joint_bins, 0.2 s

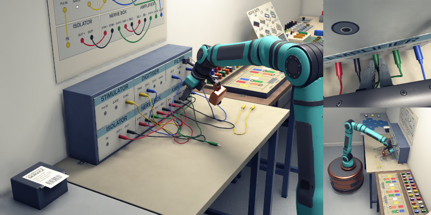R joints 19 7 99 21 49 137, 798 -184 66, 49 12 -86, 24 -97 0, 10. Camera -421 1144 760, 66 -65 -38, -70 -71 -2

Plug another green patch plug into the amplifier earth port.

128 128 128 128 128 128 51
